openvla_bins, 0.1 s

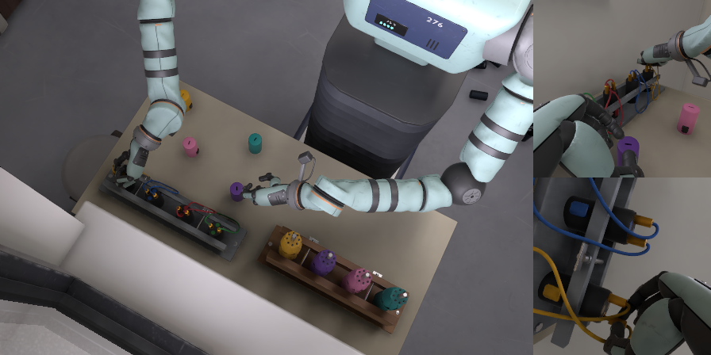R -353 -8 1265, -84 22 50, 6 95 -32, 0, tips 15 31 90, 15 48 91, 6 37 55. L -27 9 1251, -38 -38 84, 85 -50 16, 8, tips 15 -25 90, 15 -54 91, 5 -36 62. Base. Camera 1312, 2 -28 -96

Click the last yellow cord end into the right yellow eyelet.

128 128 129 128 130 134 2 128 129 128 128 128 128 128 128 128 128 128 128 128 128 128 27 128 128 128 128 128 128 128 128 128 128 128 128
